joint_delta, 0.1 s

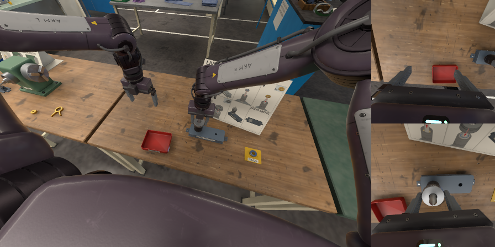R joints 121 -12 -140 84 -35 35 -173, 491 51 961, 0 0 -100, 6 -100 0, 57. L joints 134 51 -139 104 -72 22 135, 477 320 1047, 0 0 -100, 0 -100 0, 110. Torso joints 778. Base. Camera 125 22 1477, 54 15 -83, 26 -96 0

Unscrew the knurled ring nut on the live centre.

R500500500499499501500514 B500500500
